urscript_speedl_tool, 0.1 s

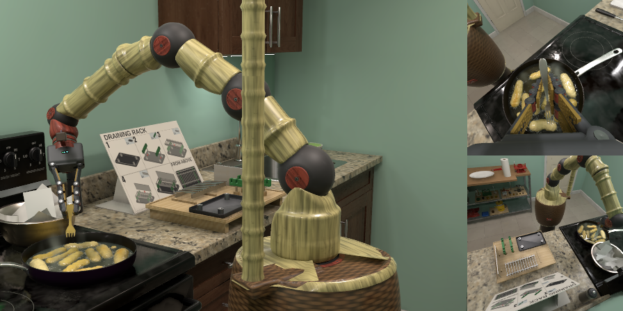R -414 420 1428, 21 75 -63, -97 5 -25, 13. Base. Camera 579, 0 20 98, 100 0 0

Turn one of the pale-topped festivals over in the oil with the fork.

speedl(in_tool([0.000, 0.000, 0.000, 0.00, 0.00, 0.00]), a=5)
rq_move(255)
set_base([0.000, 0.000, 0.00])
